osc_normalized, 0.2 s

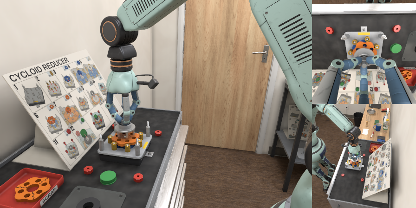R 467 -170 1075, 0 0 -100, 50 86 0, 14, tips 0 -14 145, 13 7 145, -13 7 146. Base. Camera 222 431 1380, 22 -90 -37, -97 -24 0

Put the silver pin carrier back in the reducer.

[-0.006, -0.001, -0.059, -0.004, 0.013, 0.014, 1.00, 0.000, 0.000, 0.000, 0.000, 0.000, 0.000, 0.000, 0.000, 0.000, 0.000, 0.000, 0.000]
